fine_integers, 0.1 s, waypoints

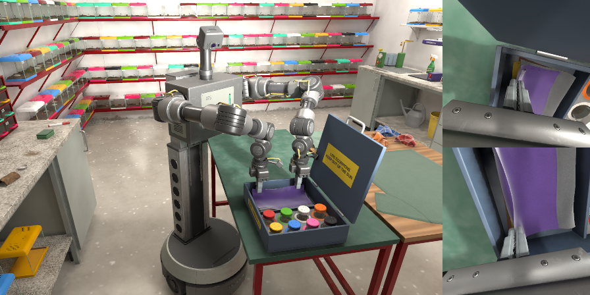R 429 -36 67, 0 0 -100, 82 -57 0, 2. L 534 116 67, 0 0 -100, 82 -57 0, 2. Base. Camera 1116 -956 799, -64 64 -42, 71 71 0
42934,-3639,6724,-27776,-14627,-85,236,53431,11595,6721,-27844,-14518,4,232,0,0,0

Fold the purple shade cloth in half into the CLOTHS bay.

42615,-3416,7052,-27891,-14504,41,90,53169,11775,7068,-27739,-14671,40,146,0,0,-7
